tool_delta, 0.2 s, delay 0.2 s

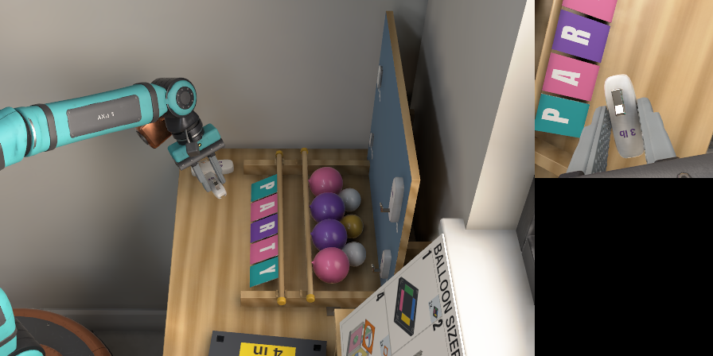R -109 1462 1346, 38 89 -26, -85 22 -47, 26. Camera 2358, 1 73 68, 100 -1 0

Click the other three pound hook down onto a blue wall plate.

R531443457538499571474
